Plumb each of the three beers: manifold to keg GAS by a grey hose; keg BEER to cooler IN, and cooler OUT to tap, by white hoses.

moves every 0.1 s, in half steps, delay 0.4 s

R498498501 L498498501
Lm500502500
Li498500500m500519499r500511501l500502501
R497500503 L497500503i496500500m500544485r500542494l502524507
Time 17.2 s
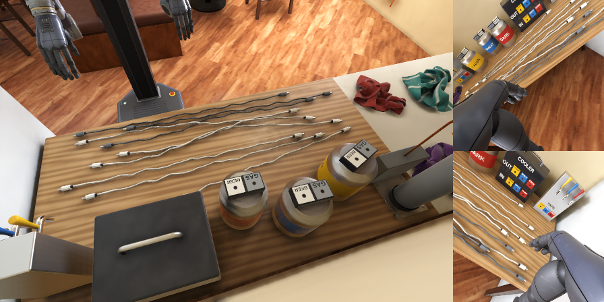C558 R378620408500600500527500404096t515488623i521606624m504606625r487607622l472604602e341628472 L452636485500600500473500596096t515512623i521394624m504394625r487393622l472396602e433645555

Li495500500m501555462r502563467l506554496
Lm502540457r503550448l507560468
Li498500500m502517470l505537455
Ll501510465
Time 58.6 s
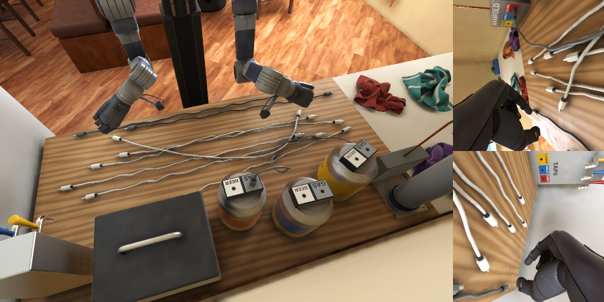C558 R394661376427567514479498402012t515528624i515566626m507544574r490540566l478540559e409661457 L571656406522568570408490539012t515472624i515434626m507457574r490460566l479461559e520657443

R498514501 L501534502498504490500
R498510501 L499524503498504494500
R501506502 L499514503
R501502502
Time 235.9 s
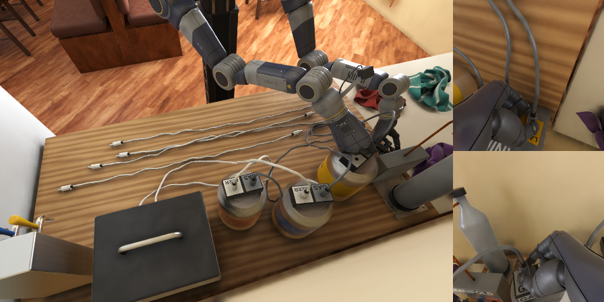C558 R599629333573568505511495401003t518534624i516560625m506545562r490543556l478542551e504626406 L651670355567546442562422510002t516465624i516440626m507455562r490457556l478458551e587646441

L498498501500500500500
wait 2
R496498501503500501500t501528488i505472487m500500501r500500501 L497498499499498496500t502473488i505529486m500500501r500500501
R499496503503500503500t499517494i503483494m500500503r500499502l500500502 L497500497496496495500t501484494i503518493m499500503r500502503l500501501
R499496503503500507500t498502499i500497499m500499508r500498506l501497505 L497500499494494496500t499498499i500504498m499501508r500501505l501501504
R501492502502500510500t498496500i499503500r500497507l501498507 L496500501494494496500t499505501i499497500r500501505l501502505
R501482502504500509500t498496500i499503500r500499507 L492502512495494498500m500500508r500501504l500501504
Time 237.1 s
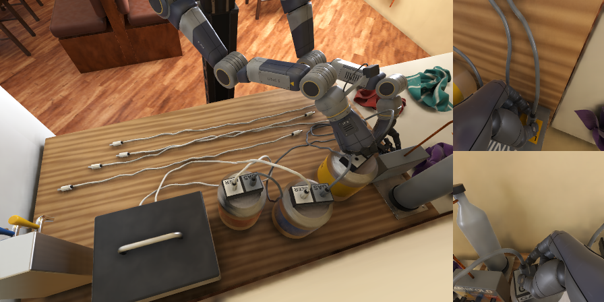C558 R599628334569572506511498401005t516532624i515561626m507544569r490541561l479539556e506623405 L651670356570543442560422515004t515466624i515437626m506458567r490458560l479459554e585647442

Rm500500502 Lm499497506r500500502
Lm499497504
Rt500504500i500495500m500500502 L494502502t500495500i500505500m500498501r500501501l500501501
Rt500505500i500494500 Lt500494500i500506500m500499498
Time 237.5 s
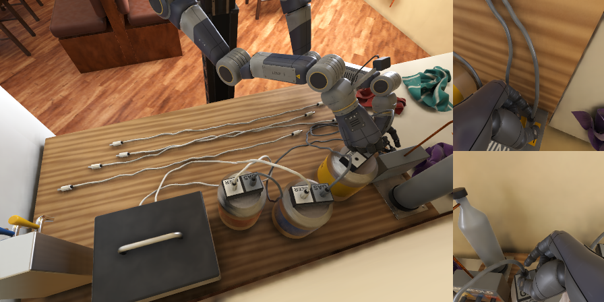C558 R599623333567574507511499401009t515530624i515564626m507544572r490540566l479539560e507619404 L650670360572541444559421518008t515470625i515436626m507458573r490459564l478460557e583650446

Rt500505500
Ri501496499m499500500 Lt500495498i501507498m500500498
Rt501507498i501493498m500500498r500500499l500500498 Lt500499500i500503499
R496500501t500502500i500499500m500500499r500500501l501500500
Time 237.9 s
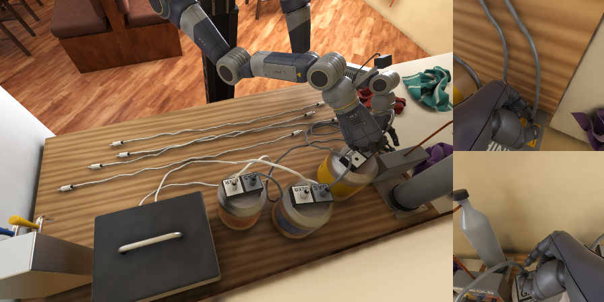C558 R599622334567574507512499401007t515531624i515563626m507544574r490540566l479539560e508618404 L650670360572541443559422518007t515469625i515437626m506457577r490459565l479460559e583651446

R496502501i500501501r500500501 L496500500i500502499
R496506501m500500501l500500501 L498500494t501493498i501508498m500499500r500500499l501500499
R496512501i500501500 L500500489t501489496i502512496m500500497r500500497l501500497
R498518501 L500498485i502510497
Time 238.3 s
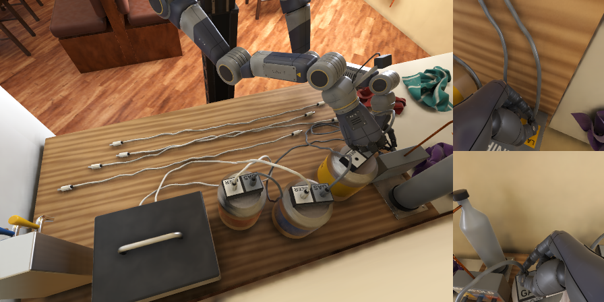C558 R599622334567574507512499401000t515535624i516556625m506544574r490540566l479539559e508618404 L650670360571541443559422518000t515464624i516442625m506457573r490460566l478461559e583651446

R497524499t499501499 L502496478t500492498i501508498m500500497r500500497l501500497
R497532499 L503494475t500493498i501506498m500500497r500500497
R497538499 L504490471t499494498m500500497l500499498
R497542497t497501500i499499500 L505488468t498495499i500504499m500499498r500499497l500499498
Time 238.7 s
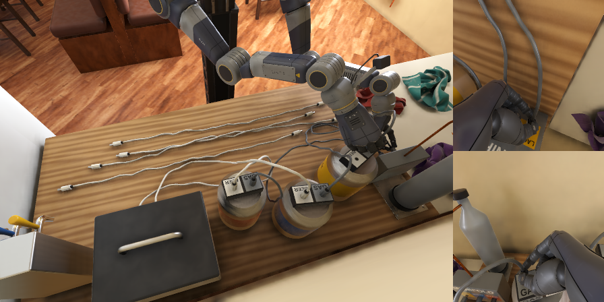C558 R599623334567574507512499401000t516536625i516558626m506544574r490540566l479539560e507619404 L650671360571542444560422517000t516464624i516444625m507457572r490460565l479461558e583650446

R497546499t497501500i499498499 L506488465r500499498
R499546498t495506498i501490497m500500499r500500499l500500499 L507488463t498492498i500507498r500499499l500499499
R505524496t501509497i502488496m500500497r500500497l500500497 L509488462t498493498i500506498m500499499r500499499
R503518497t504511497i502488497l501500497 L508488460t497494498i500505498m500499500
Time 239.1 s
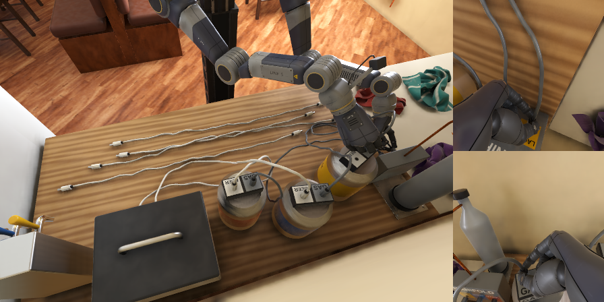C558 R599624334568573506511497401000t517536624i516559626m506544574r490540566l479539560e507620404 L650671359571543444560422516000t518464624i517444625m506457568r490460561l479461555e584649444

R502516495t503512496i502488496m500500497r500500497 L507490467t497496499i500504499r500499500l500500501
R500516496t503513496i502487496m500500497r500500497l501501498 L504490466m500500502r500500501
R499514496t502514495i502486495m500500497l500500498 L504488466t497493498i500507498
R497514499t503516495i502485495m500500497r500500497l500500498 L507486467m501500500l501500500
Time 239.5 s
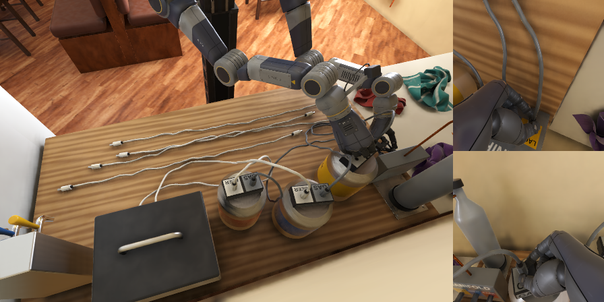C558 R598629334567574506511498401002t515535624i515560626m506544573r490540565l478539559e506622405 L649670358571544444561422516000t518464624i517444625m506456566r490459559l478459553e584648443

R498514501m500500497r500500497l500500498 L507484467m501499499r500500499l501500499
R501514502 L509484468
R503514503t502515495m500500497r499501497l500501498 L511486468t497494498l500500499
R504514500
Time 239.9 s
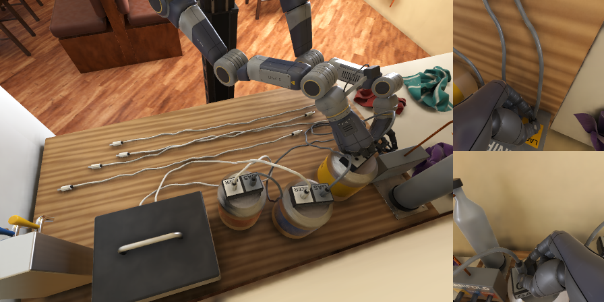C558 R598629334567574506511498401002t517535624i516559626m507544569r491540561l479540555e506622405 L649670358571544444561422516000t519464624i517444625m506457567r490458560l478459554e584648443

R503514497t502513495i502486495m500500497l500501498 L508488467
Rt502512496i502487496m500501498r500501499 Lt497493498r500499499
Rl500501499
Rt502514495i502486495r500502499
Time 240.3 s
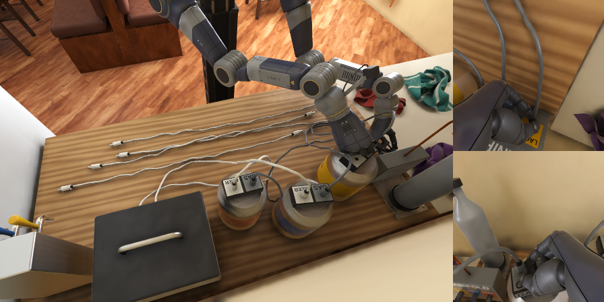C558 R598630334567574506511498401001t518536624i515560626m507544566r490541558l479540553e506623405 L649670358570544444561422515000t519464624i517443625m506456565r490458559l479459553e585648443

Ri502485495 Lm500500501r500500501
Rt502511497i502489497
R504510499t500504499i500496499r500499500
R504508499t500499500i500501500
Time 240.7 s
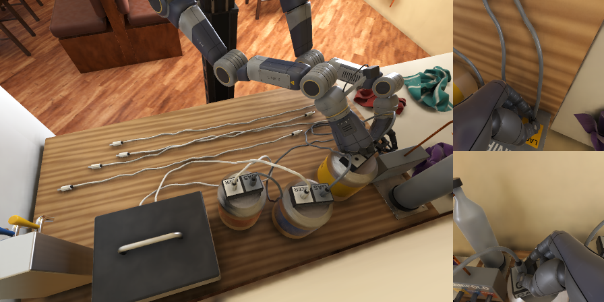C558 R598630334567574506511498401002t518536624i515560626m507545563r490542557l478541551e506623405 L649670358570544444561422515000t519464624i517444625m506456565r490458558l478459553e585648443

R506502498t500498500i500502500
R506494498t500496500i500503500
R506478498 Ll500500501
R503468497
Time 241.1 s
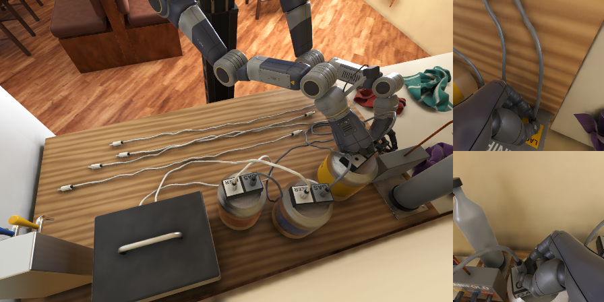C558 R598630334567574506511498401003t519535624i515561626m507545563r490542556l478542551e506623405 L649670358570544444561422515000t519464624i517444625m506456566r490458559l478459553e585648443

R500470496i499501499
R498478494
R498488494i500501500m500500501r500500501l500500501
Rt498500500i500499500m500501503r500499504l501498503
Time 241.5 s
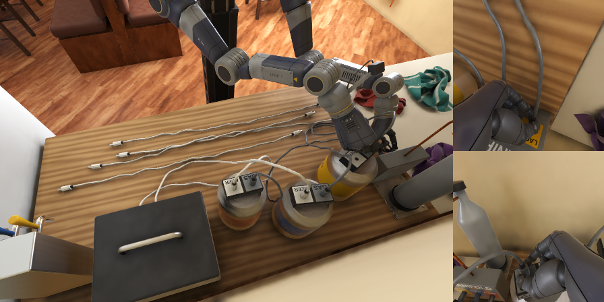C558 R599626335567574507512499401008t518531624i515565626m507545563r490542556l478542551e507621404 L649670358570544444561422515000t519464624i517444625m506456566r490458559l478459553e585648443

Rm500499506l501497504
Rt497504500i501494500m499498510r500499508l501498507
Ri501494500l500499506
Rt499504500i501494500
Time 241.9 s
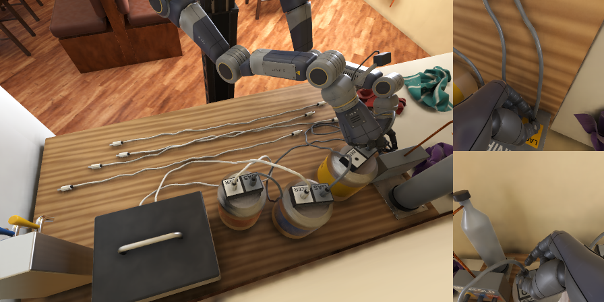C558 R599622335567574507512499401009t518531624i515566626m507545564r490542557l478542552e508618404 L649670358570544444561422515000t519464624i517444625m506456566r490458559l478459554e585648443

Rt500504499i501494498m500500501l500500501
Rt500502500i500498500
R500504496t500505498i500493498m500500499
R500506496t500505498i500493498m500500498r500500498l501501498
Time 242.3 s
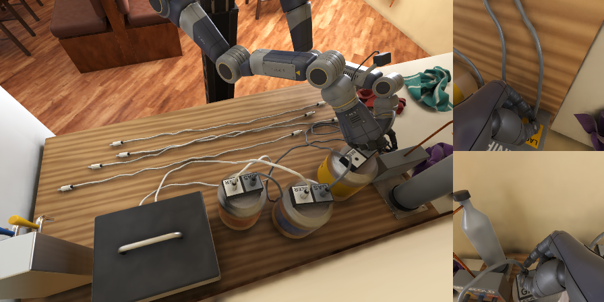C558 R599622335567574507512499401002t515534624i516560626m506543574r490540565l479539559e508618404 L649670358570544444561422515000t519464624i517444625m506456566r490458559l478459554e585648443

R500512496t500499500i500501500m500500501r500500501l501500500
R500518496t500499501r500500501l500500501
R499524496t499499501i499502500
R498524494t500502499i501496499
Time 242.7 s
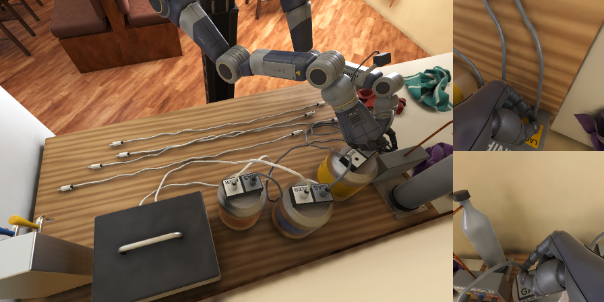C558 R599622334567574507511499401000t515537624i516556625m506543573r490540566l478539559e508618404 L649670357570544444561422515000t519464624i517444625m506456566r490458559l478459554e585648443

R498530494t500506498i501493498m500500497r500500498l500501498
R498536494r500500497l501500497
R499542496m500500497r500500497l501500497
R499548496m500500497r500500497l501500498
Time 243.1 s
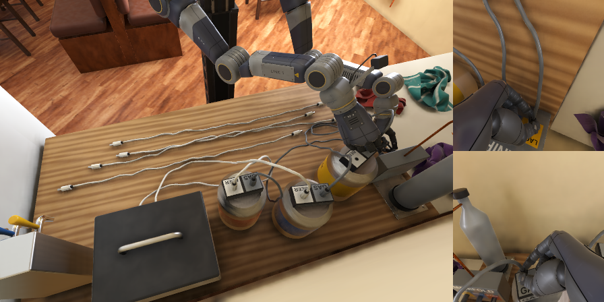C558 R599623334567574507511498401000t516536624i516557625m506543575r490540566l478539560e507619404 L649670358570544444561422515000t519464624i517444625m506456566r490458559l478459554e585648443

R499552496m500500497l500501498
R501556497r500501498
R502556495
R502554493m500500499
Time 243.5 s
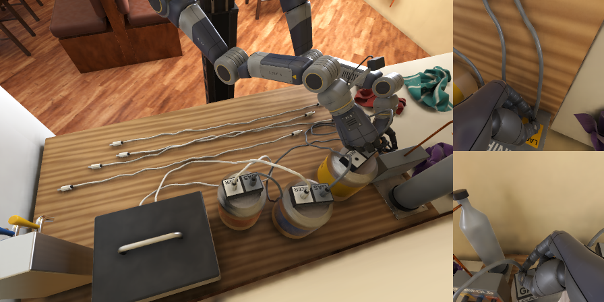C558 R599624334569572505511497401000t517535624i517555625m506544571r490540563l479539557e507621404 L649670358570544444561422515000t519464624i517443625m506456566r490458559l478459554e585648443

R499554496
R497546499
R501546502
R503546507 Ll501500499
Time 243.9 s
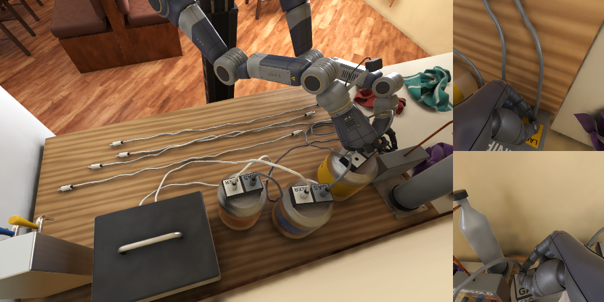C558 R598625333569572505511497401000t518536624i517556625m506544569r490541561l479540555e506621404 L649670358570544444561422515000t519464624i517443625m506456566r490458559l478459554e585648443

R506546509
R510546509
R509546505
R508546503
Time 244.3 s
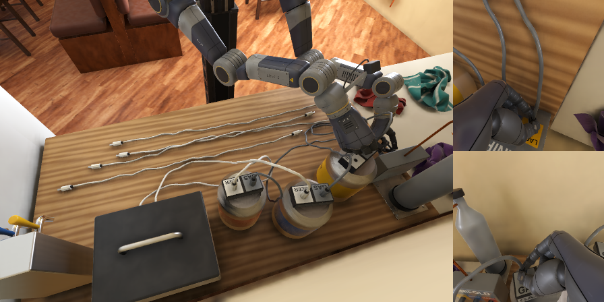C558 R597625333569572505511496401000t518537624i517557625m506544568r490541561l479540555e506622404 L649670358570544444561422515000t519464624i517443625m506456566r490458559l478459554e585648443

hold
hold
R503528503504498505500t498503499i500494498m500500501 L503492480497500497500t497494498i500506498l500500501
R501512502503500503500t498498500i500499499m500500502r500500502l500500502 L500494494497500499500t496500499i499500499m500500502r500501503
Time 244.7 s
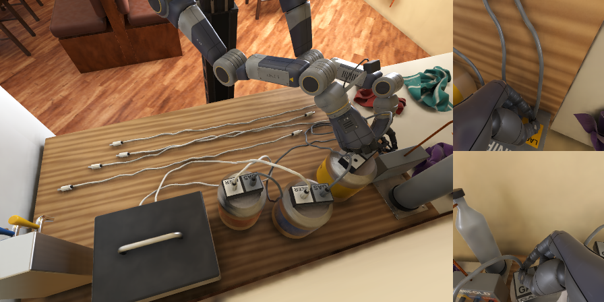C558 R597625333569572505511496401000t518538624i517558625m506544568r490541561l479540555e506622404 L649670358570544444561422515000t519464624i517443625m506456566r490458559l479459553e585648443

R499502503501500502500t498492501i499506500m500500505r500499504l500499504 L497496499t497506500i499493500m500500507r500501504l500501505
R495494504500500500500t498491501i499509501m500500505r500499505 L494496502500498500500t497508500i498491500m500500507r499500504
R486480503t497491500i498510501r500499503 L488492507501498502500t497509501i498491501m500499507r499500502l500501504
R475460501498500501500t499495500i499505500 L481486512500498504500t499504500m500498505r500500502
R460440501494498507500t500499500i500501500 L478480521499494509500t500501500i500499500m500499504
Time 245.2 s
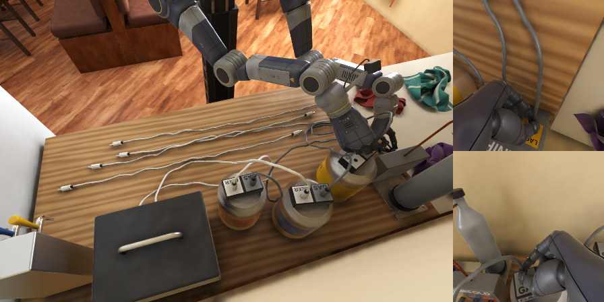C558 R597625333569572505510497401000t517536624i516557625m506544569r490541561l479540556e506622405 L649670358570544444561422515000t518464624i516443625m506457566r490458560l479459554e585648443

R448424503489496515500 L483476534499492513500m500498504l500500501
R433422509487496520500t500501500 L494470552498490516500m500498504r500501501
R423428513486494525500 L509468565497486519500m500499501
R415440514486494525500 L513468570497486520500m500500499r500501501
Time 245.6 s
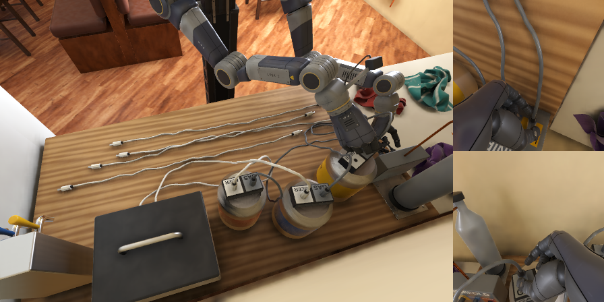C558 R596622333568573504510496401013t515527624i515566625m506544574r490540566l478539559e505623404 L649669359570545445562423516012t515473624i515434626m506458572r490459564l479461559e584649444

R408452512488496524500 L511468571497486520500
R399470512489496526500 L497466570495486519500m500501498
R393486508491496525500 L481468567495484519500
R392504504492496523500 L463472560495482519500
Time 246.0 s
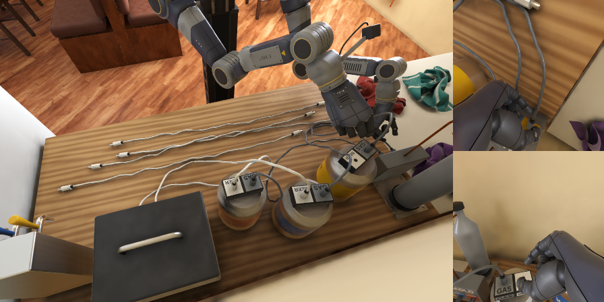C558 R581606334557582499515489402012t515528624i516566625m506544574r490540566l478539559e504619400 L647664369568553449569431522012t515472624i515434625m506456576r490459566l478461559e584650447

R395516500493496520500 L445478545494480517500
R396524498494498517500 L430484530495480515500
R396526498494498517500 L422490516495480515500
R396528498494498517500 L420494505493480516500
